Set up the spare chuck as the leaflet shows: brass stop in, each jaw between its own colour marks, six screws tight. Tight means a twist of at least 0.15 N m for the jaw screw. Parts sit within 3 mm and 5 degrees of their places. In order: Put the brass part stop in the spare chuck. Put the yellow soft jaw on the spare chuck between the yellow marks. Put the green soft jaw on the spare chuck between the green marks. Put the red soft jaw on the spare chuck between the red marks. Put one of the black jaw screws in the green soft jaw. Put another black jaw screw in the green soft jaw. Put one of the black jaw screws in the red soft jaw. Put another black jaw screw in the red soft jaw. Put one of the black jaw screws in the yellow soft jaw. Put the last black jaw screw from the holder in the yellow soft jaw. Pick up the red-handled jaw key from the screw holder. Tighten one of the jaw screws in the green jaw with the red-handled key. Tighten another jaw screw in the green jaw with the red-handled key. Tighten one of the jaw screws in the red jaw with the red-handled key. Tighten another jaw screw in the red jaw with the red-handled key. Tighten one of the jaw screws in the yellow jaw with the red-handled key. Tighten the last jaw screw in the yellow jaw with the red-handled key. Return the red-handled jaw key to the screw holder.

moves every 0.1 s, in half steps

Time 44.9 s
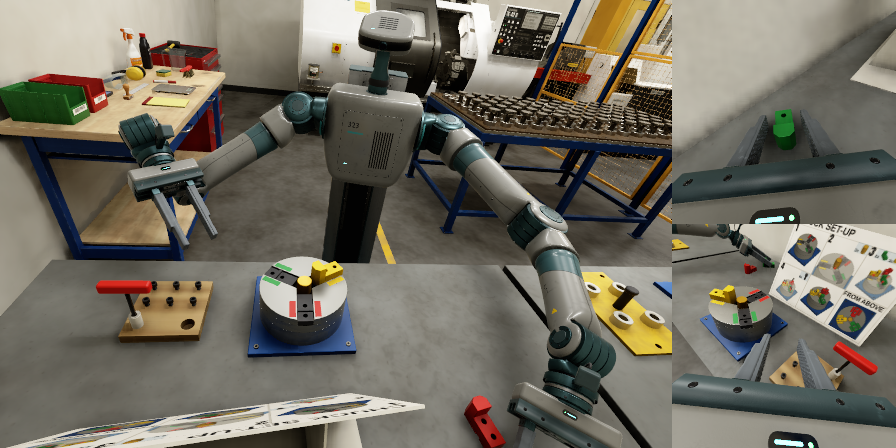C534 R444604379559554440428500430046e397629478 L579636281454550427415500553040e634597413

L502496504500500500460
hold
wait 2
L497474508
L491452513500502500500
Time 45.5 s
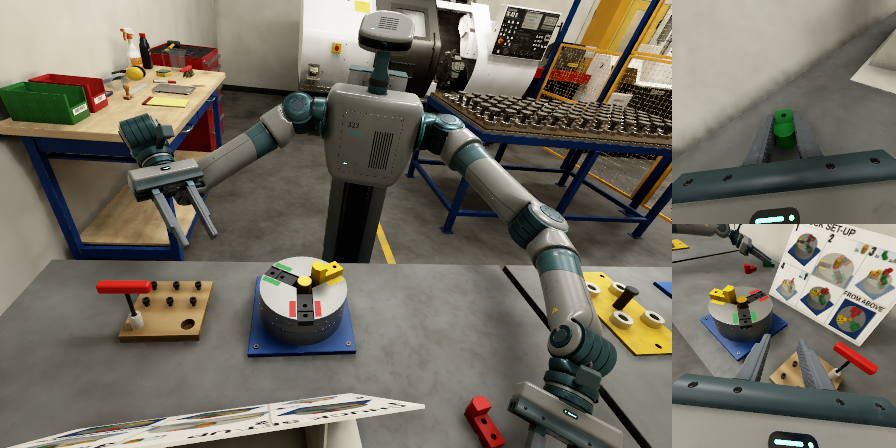C534 R444604379559554440428500430046e397629478 L579635282454550427415500553030e634596413

L469430534500510500500
L445426558499520498500
L423432582497532499500
L411442594497542499500
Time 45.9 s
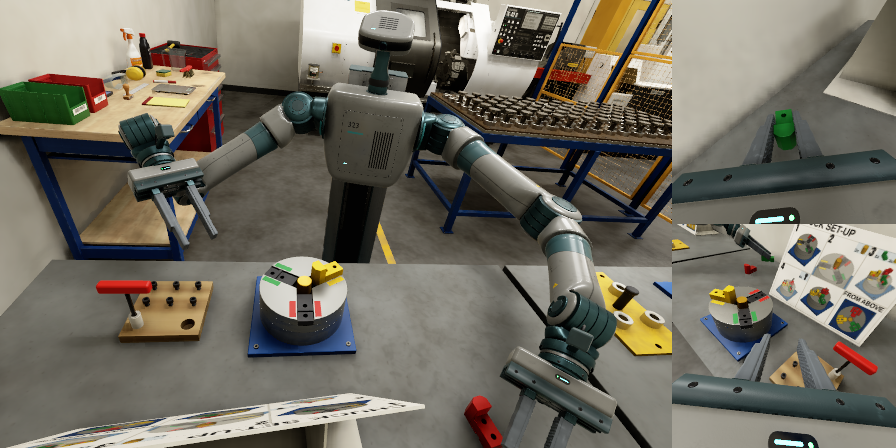C534 R444604379559554440428500430046e397629478 L571624289448550431421501561030e640590415

L405450601497548499500
L402454602497550499500
L400456603497550499500
L401458605497550499500
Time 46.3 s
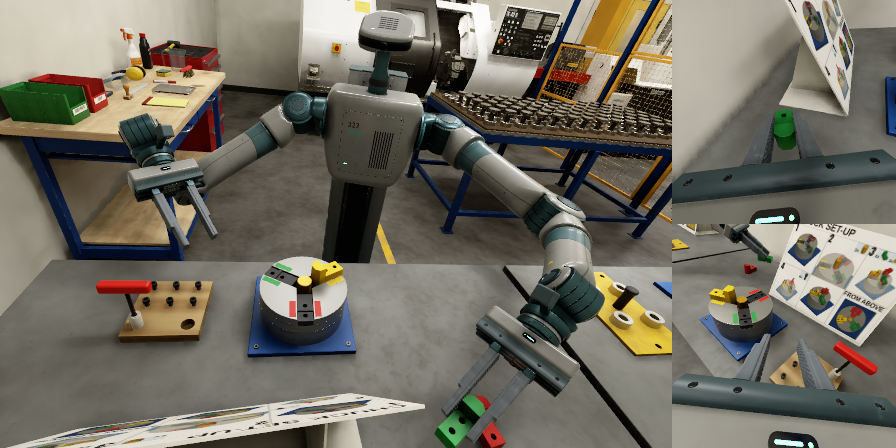C534 R444604379559554440428500430046e397629478 L553616308429550449443503582030e643590416

L403460606497552499500
L403462606497552499500
L403460606497552499500
L403460606496550500500
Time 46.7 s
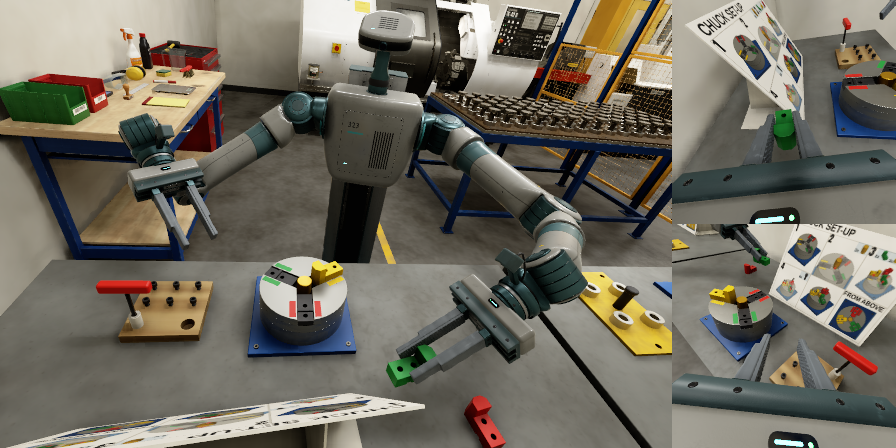C534 R444604379559554440428500430046e397629478 L536610325418550471470505595030e640591415

L406460607496550500500
L406460607496550500500
L408460606498550501500
L410460605498550501500
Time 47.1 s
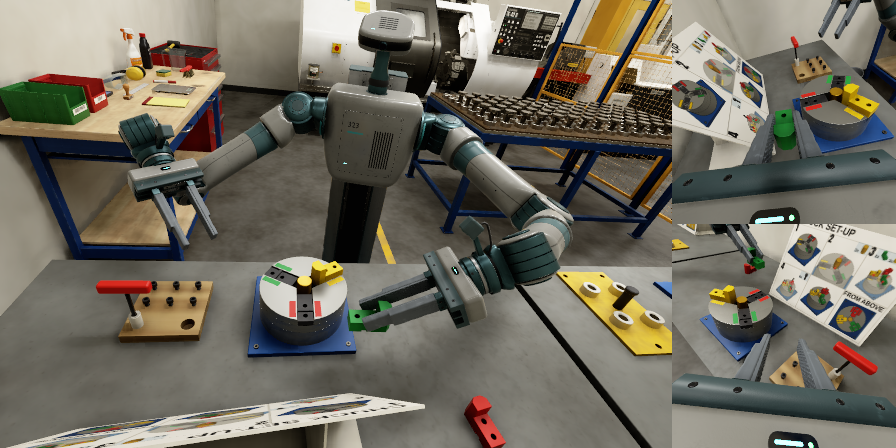C534 R444604379559554440428500430046e397629478 L520603343413550495499507600030e632590412

L412462605496550502500
L412464606496550502500
L415470603496548502500
L418474599496542502500
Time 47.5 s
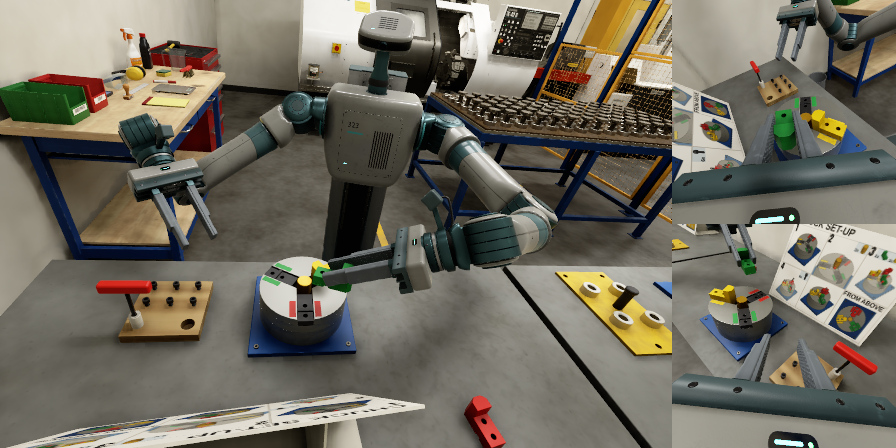C534 R443604379559554440428500430046e397629478 L505598361415549519527510596030e620588408

L427486586498532501500e438492489
L440500571498522501500
L461514549
L478522530
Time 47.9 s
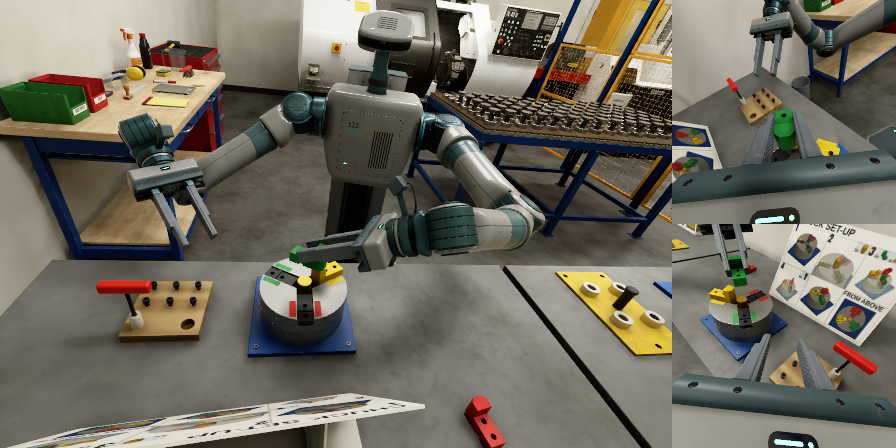C534 R443604379559554440428500430046e397629478 L494598372418549529539511591030e612588407

L493518514
hold
hold
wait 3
L504498500
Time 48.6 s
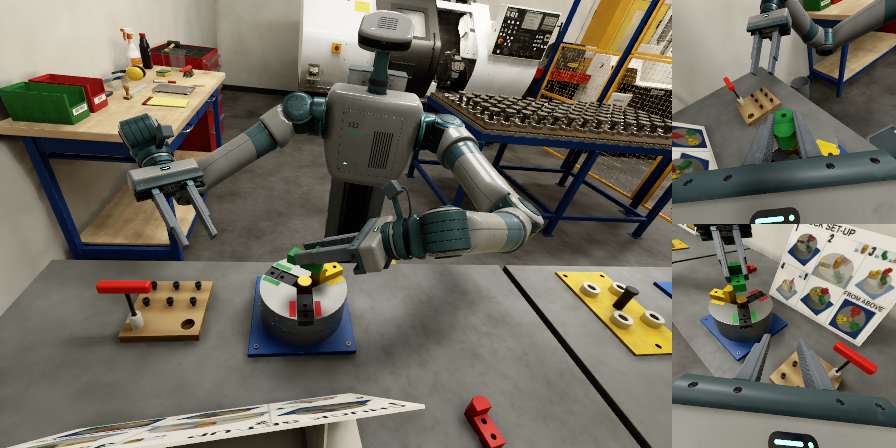C534 R443604379559554440428500430046e397629478 L494600373418549529539511591030e612589407

hold
L504498500
hold
hold
hold
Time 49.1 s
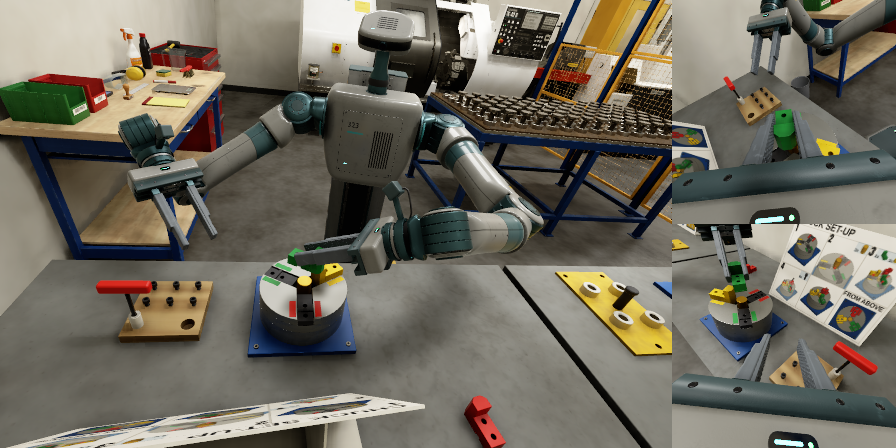C534 R443604379559554440428500430046e397629478 L494601373418549529539511591030e612589407

L485498511
L465500520500502500500
L442508531
L430518534
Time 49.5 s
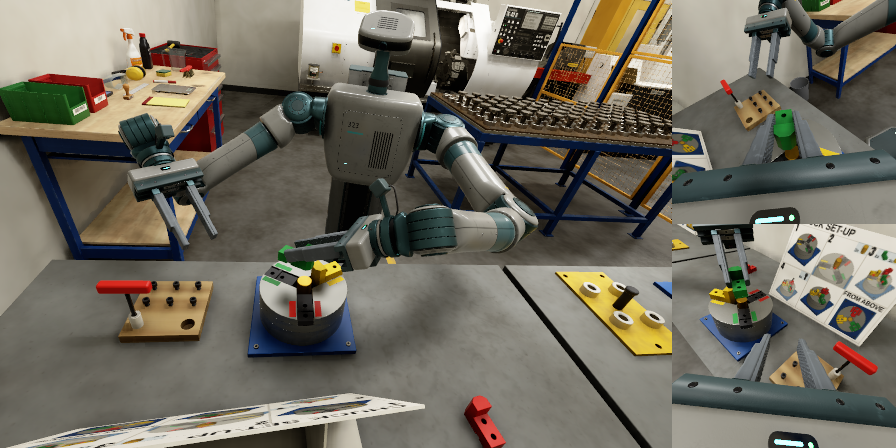C534 R443604379559554440428500430046e397629478 L487602376419549530540510591030e608590406

L445538528
L468554517
L490554507500500500500
L500544504
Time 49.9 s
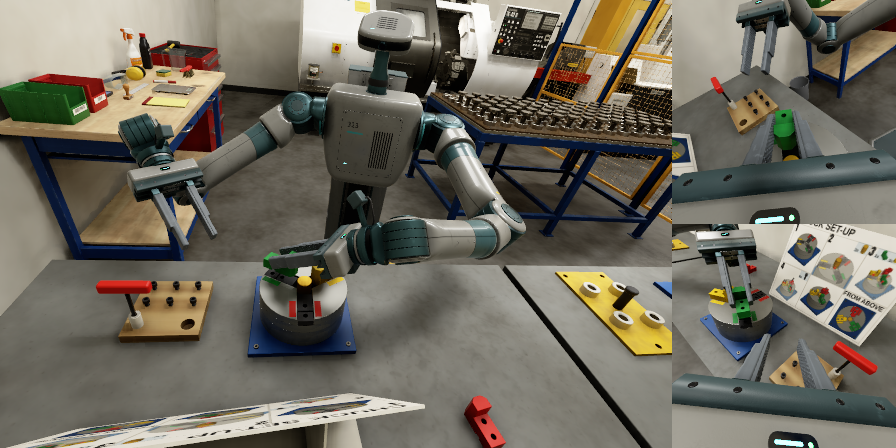C534 R443604379559554440428500430046e397629478 L481610378419549530540510591030e604594407

L502528504
L502522504
L503512505
L504506505
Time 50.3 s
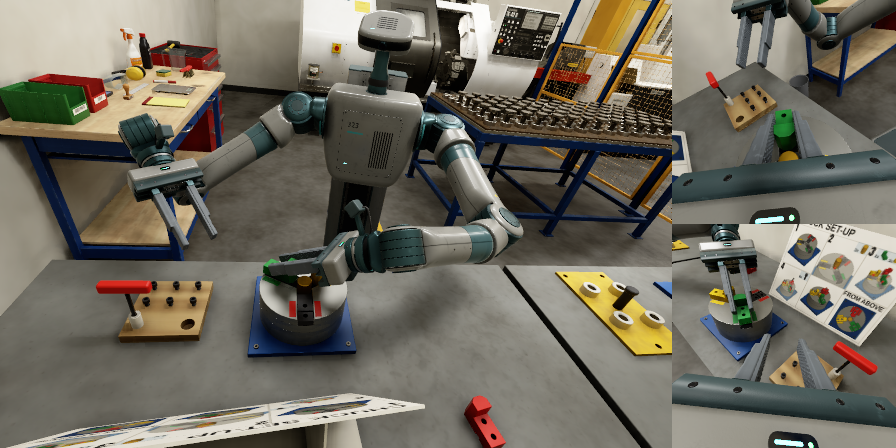C534 R443604379559554440428500430046e397629478 L481614379419550530540510591030e604597407

L503500503509500496500
L503500501518500492500
L500502500518500492500
L500502500511500495500
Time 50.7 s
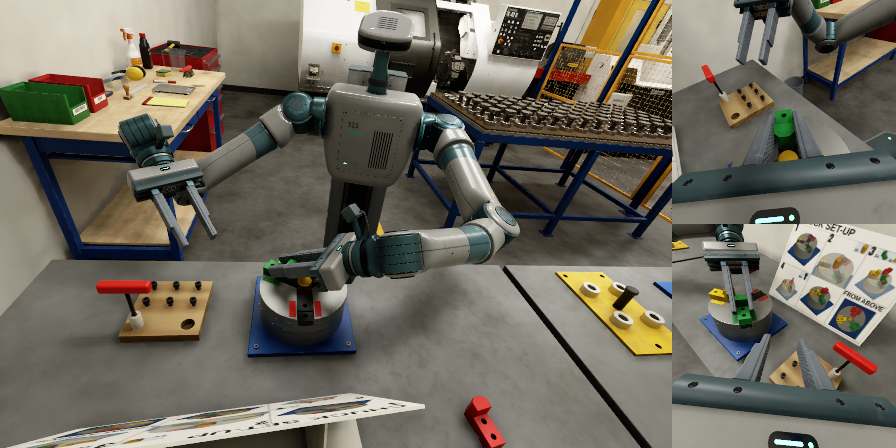C534 R443604379559554440428500430046e397629478 L481615378421550535541501591030e601596407

L503502501
hold
hold
hold
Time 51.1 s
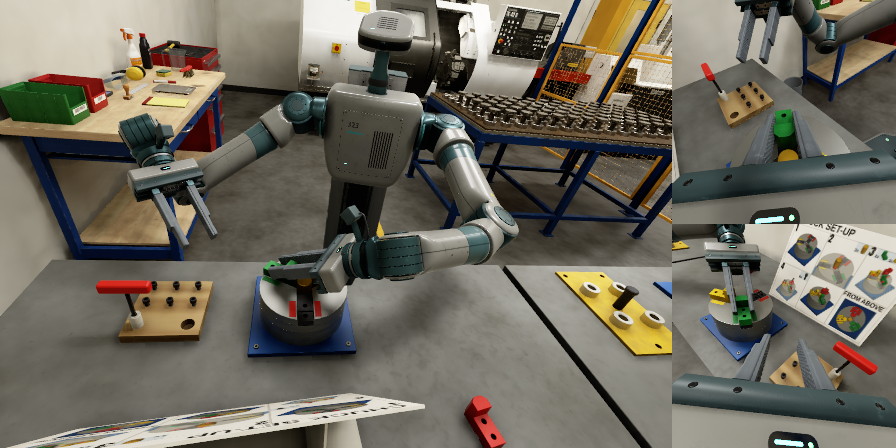C534 R443604379559554440428500430046e397629478 L481615378421550535540500591030e601596407

L503498501500500500514
hold
L502498504
L502498504
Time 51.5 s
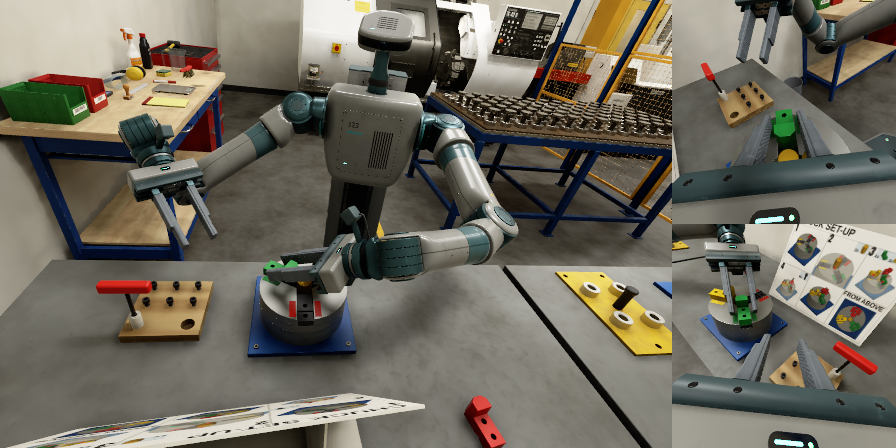C534 R443604379559554440428500430046e397629478 L481615378421550535541500591044e600596407

hold
hold
L503474501500500500516
L504450500
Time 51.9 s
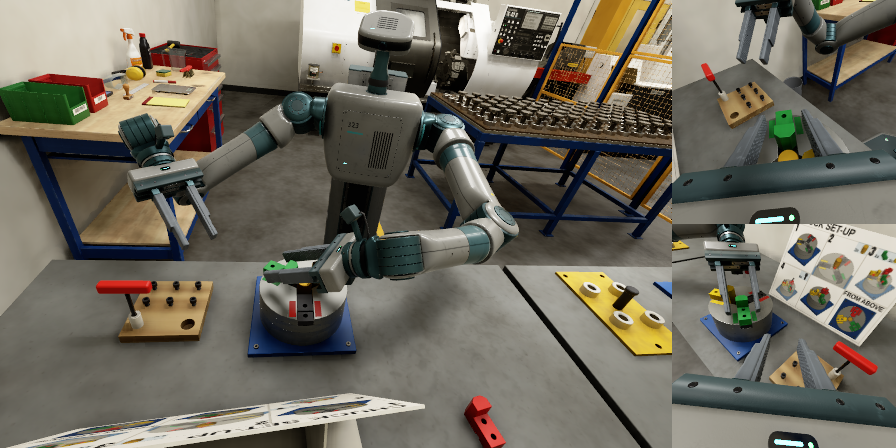C534 R443604379559554440428500430046e397629478 L481614378421550535540500591060e601596407

L515428495
L533426485499496498500
L567442465498490496500
L596464445499482494500
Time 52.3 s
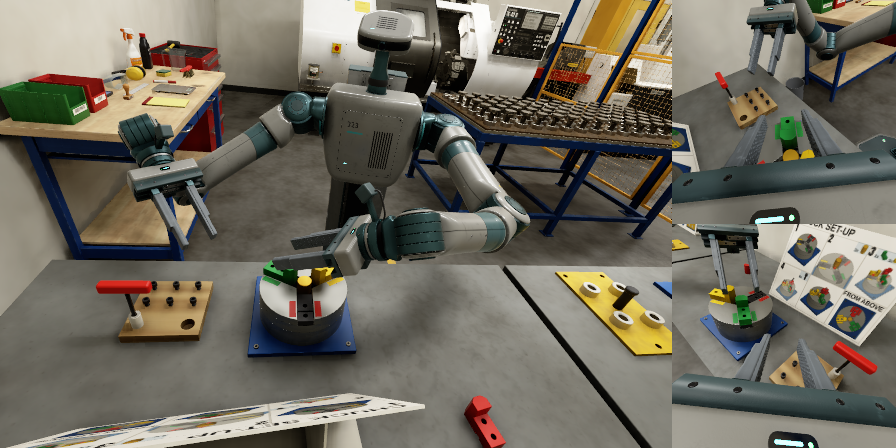C534 R443604379559554440428500430046e397629478 L488603374420551532537500593060e604589406

L617488433500476491500
L621502429499474489500
L621510429499472489500e583482513
L621512427498472490500
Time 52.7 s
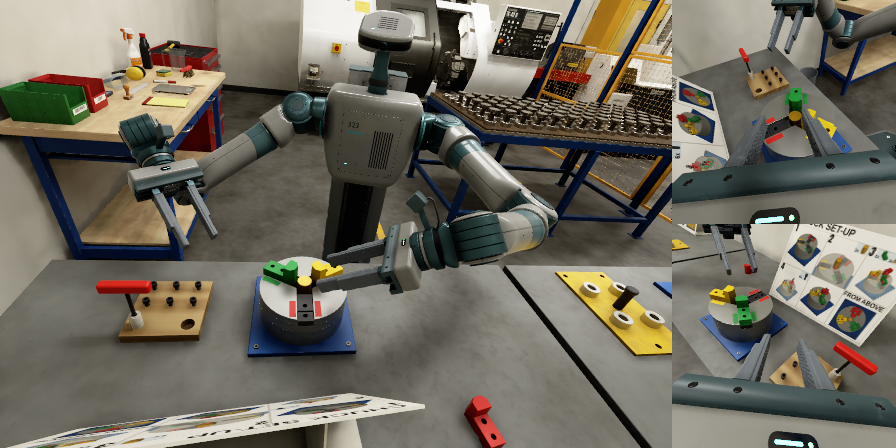C534 R444604379559554440428500430046e397629478 L508603362420556519522498598060e619586408

L622514426498472492500
L622516426498472492500
L623516428500470491500
L623516428498470492500
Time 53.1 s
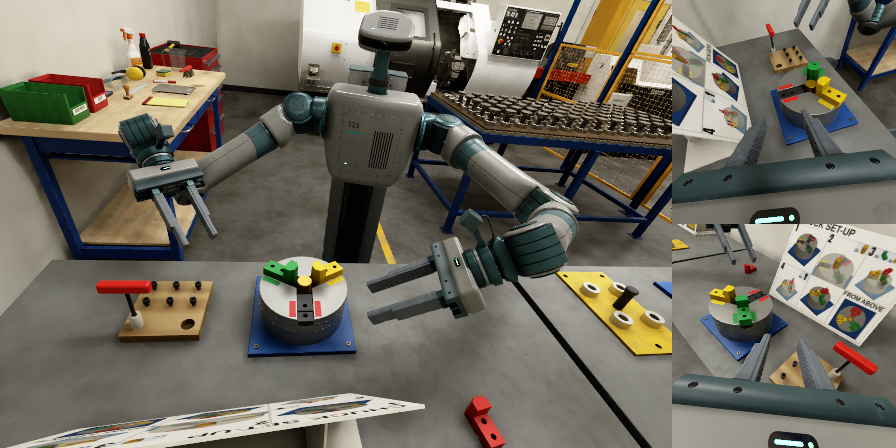C534 R443604379559554440428500430046e397629478 L529606349420560505505498600060e632584411

L623514428499470494500
L623516428499470494500
L622518426497470495500
L622520426497470495500
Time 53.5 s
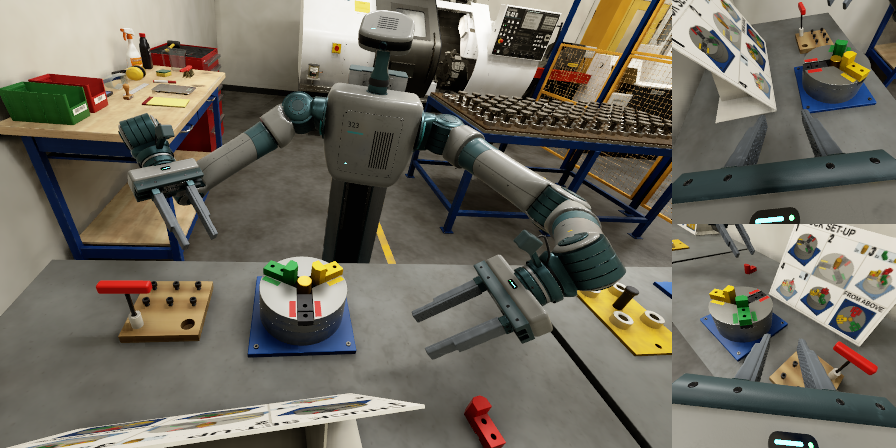C534 R444604379559554440428500430046e397629478 L550609336423563491487499599060e642584415

L620524430497470495500
L613528435498472496500
L598534444499478498500
L578538455499484498500
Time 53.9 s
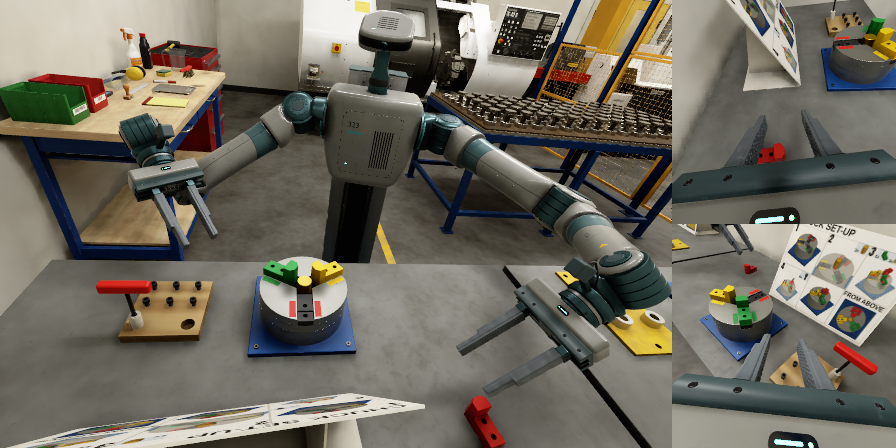C534 R444604379559554440428500430046e397629478 L568615324426564479472499596060e647585418

L550540470
L526536486
L511524495
hold
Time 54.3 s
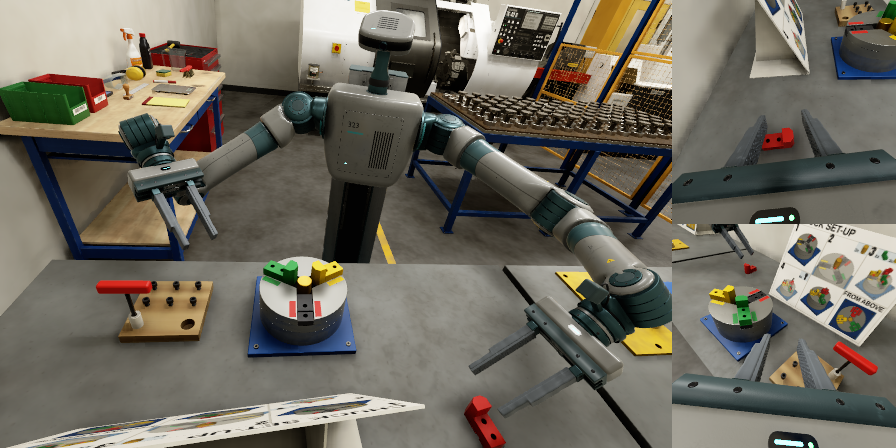C534 R444604379559554440428500430046e397629478 L573621321427564477470500595060e647587418

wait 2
L500498504
hold
L500508504
L501528506498504501500
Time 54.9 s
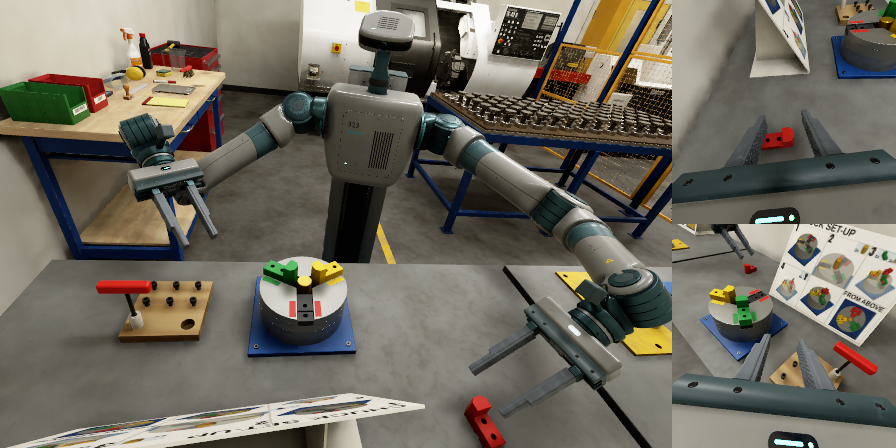C534 R444604379559554440428500430046e397629478 L573621321427564477470500595060e648588418

L501546506
L501554506
L502550504
L501540502
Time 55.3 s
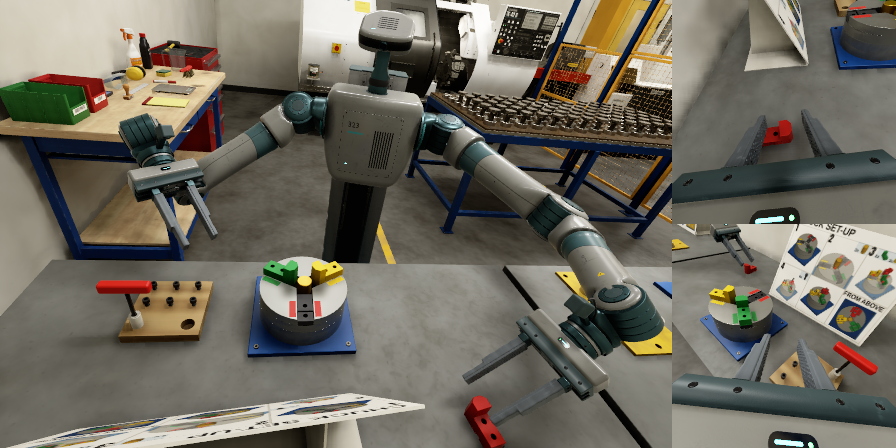C534 R444604379559554440428500430046e397629478 L573629322426564478471500596060e647592419

L501528502
hold
hold
hold
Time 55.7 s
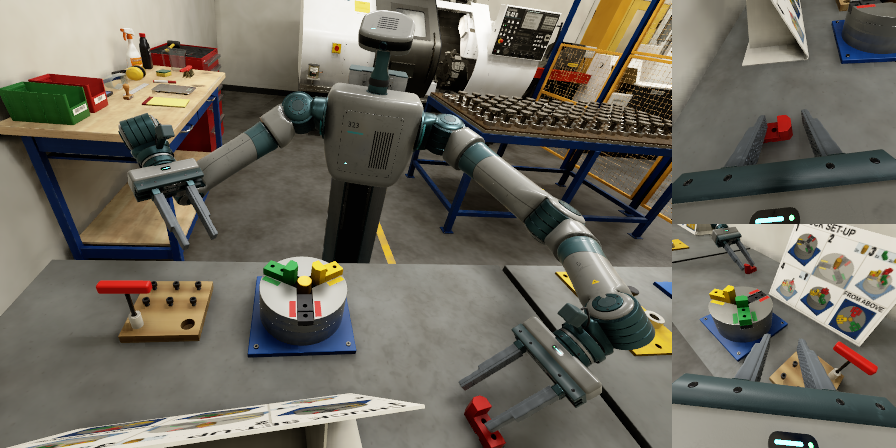C534 R444604379559554440428500430046e397629478 L573633322426564478471501596060e647594419

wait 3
L499498503
hold
hold
L500498504500500500460
L500498504500500500460
L502498504500500500460
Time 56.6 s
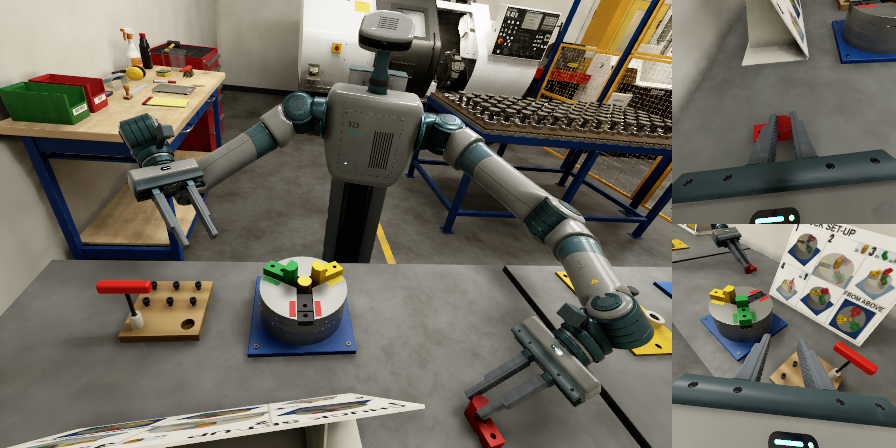C534 R444604379559554440428500430046e397629478 L573633322426564478471500596021e647594419

L501498502500500500479
hold
hold
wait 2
L497476503
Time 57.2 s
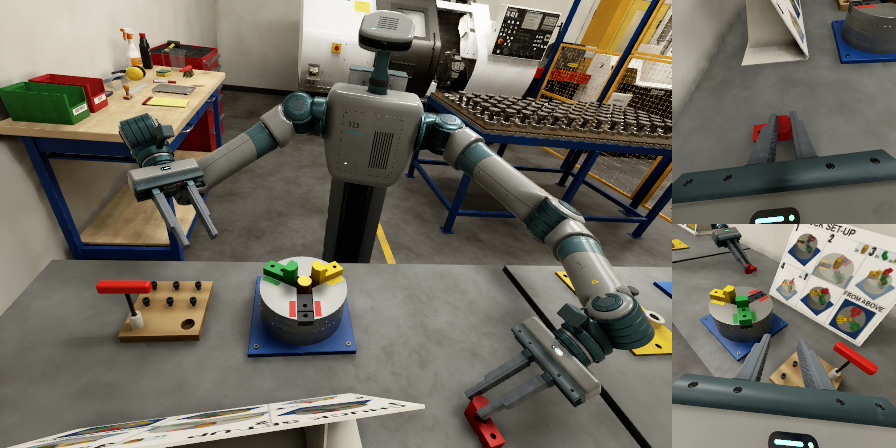C534 R444604379559554440428500430046e397629478 L573633322426564478471500596021e647594419

L489454509
L464430523498502501500e505466496
L436422538499504503500
L412426552499508503500
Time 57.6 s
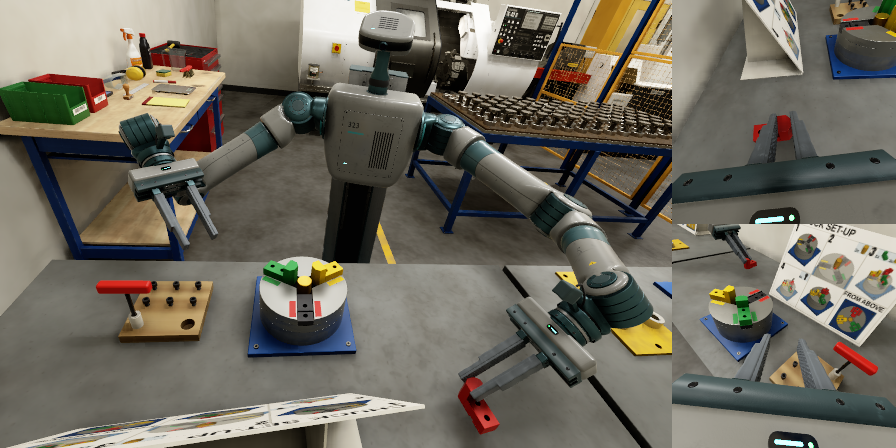C534 R444604379559554440428500430046e397629478 L566623326426564478472501596021e649590419

L396432557500508504500
L392442561498508505500
L388446563499508507500
L389450564498510505500
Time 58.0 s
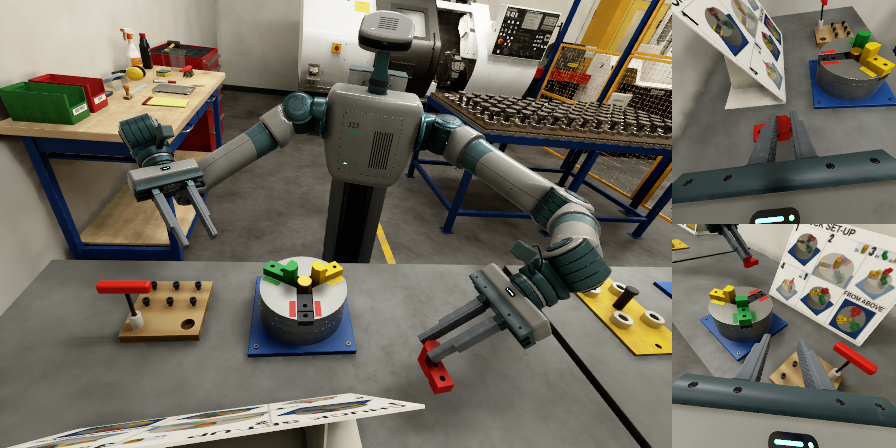C534 R444604379559554440428500430046e397629478 L547613335424562481477501597021e647586418

L389450564499510507500
L388452563498508505500
L386452563498508505500
L386452563500508504500e452476478
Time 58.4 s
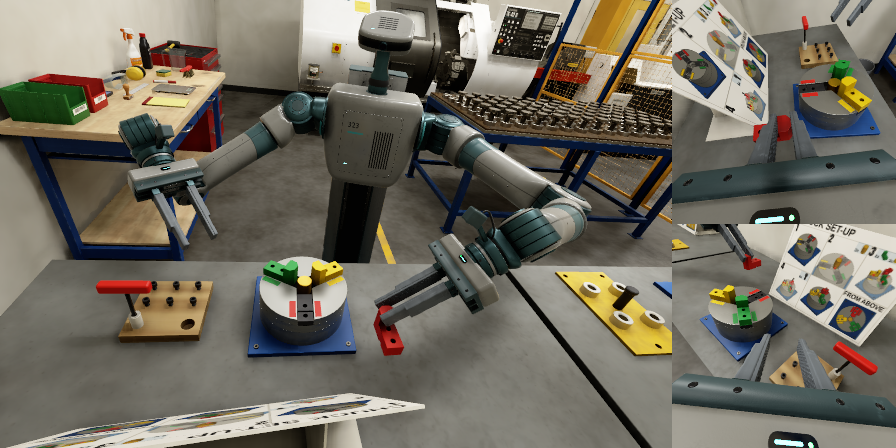C534 R444604379559554440428500430046e397629478 L528605346421559485482501598021e642584415

L387454565501508506500e447474476
L389456564501508506500e443476476
L387462565498508505500
L390472562498508505500
